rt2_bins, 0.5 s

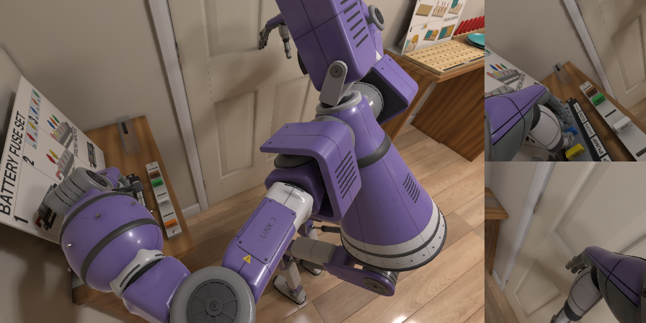R 437 -212 221, 0 0 -100, 100 0 0, 96, tips 15 -12 123, 21 106 124, 4 106 125, -13 107 122. L 432 449 70, 5 -4 -100, -90 42 -6, 10, tips 15 -34 123, 24 -60 125, 7 -59 124, -10 -43 56. Base. Camera -11 514 588, 42 -51 -75, -77 -63 0

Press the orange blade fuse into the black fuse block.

0 128 128 128 128 128 128 0 128 128 128 128 128 128 128 128 128 128 128 128 47 103 127 130 124 133 220 128 128 129 128 127 129 127 126 129 128 131 136 128 128 128
